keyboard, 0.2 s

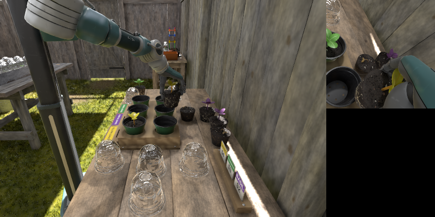R 29 285 758, 1 100 2, 79 -2 61, 70, tips 15 8 125, 21 94 126, 4 92 125, -13 88 122, -27 91 108. Base. Camera 470, 0 43 90, 100 1 0

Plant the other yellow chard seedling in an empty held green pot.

> a15 f5 s37 e6 x15
